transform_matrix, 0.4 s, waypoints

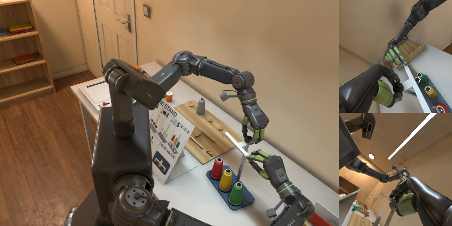R 469 16 258, -38 86 -34, -13 31 94, 4, tips 16 35 125, 25 54 126, 6 54 124, -10 43 56, -22 42 51. L 484 102 279, 0 -1 -100, -43 90 -1, 22, tips 15 -26 124, 25 -64 125, 6 -63 125, -10 -43 56, -22 -42 51. Base. Camera 81 -655 1008, 9 78 -61, 99 -10 2
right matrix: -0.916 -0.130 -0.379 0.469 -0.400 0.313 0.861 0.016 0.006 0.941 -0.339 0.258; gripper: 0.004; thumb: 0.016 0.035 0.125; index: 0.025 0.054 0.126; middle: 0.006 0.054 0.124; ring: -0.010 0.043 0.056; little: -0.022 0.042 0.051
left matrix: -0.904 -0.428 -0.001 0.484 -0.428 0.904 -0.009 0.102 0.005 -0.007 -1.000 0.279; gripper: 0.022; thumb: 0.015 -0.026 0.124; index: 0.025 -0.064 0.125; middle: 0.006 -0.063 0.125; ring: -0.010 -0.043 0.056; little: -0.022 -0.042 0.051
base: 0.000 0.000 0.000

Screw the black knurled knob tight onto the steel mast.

right matrix: -0.916 -0.136 -0.377 0.468 -0.400 0.316 0.860 0.016 0.002 0.939 -0.344 0.257; gripper: 0.000; thumb: 0.015 0.047 0.121; index: 0.022 0.044 0.122; little: -0.021 0.042 0.051
left matrix: -0.959 -0.285 -0.002 0.484 -0.285 0.958 -0.010 0.102 0.005 -0.009 -1.000 0.279; gripper: 0.008; thumb: 0.014 -0.042 0.120; index: 0.023 -0.055 0.122; middle: 0.006 -0.055 0.122; ring: -0.010 -0.044 0.055; little: -0.021 -0.041 0.052
